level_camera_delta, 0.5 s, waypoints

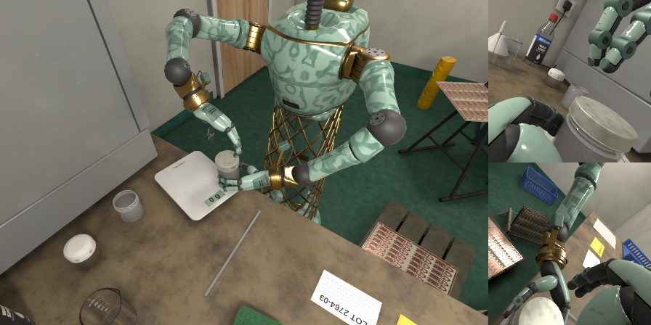R -59 445 491, 3 100 1, 80 -2 -60, 77, tips 13 -5 104, 18 84 105, 3 84 105. L -49 538 481, -71 26 65, 67 0 74, 52, tips 13 -7 104, 17 -72 105, 3 -72 105. Camera 607, -1 72 69, 100 2 0

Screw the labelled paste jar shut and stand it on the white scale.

R500509501499497503501t500500500i500500500m500500500 L496499507500503500486t502466492i500522497m501513498
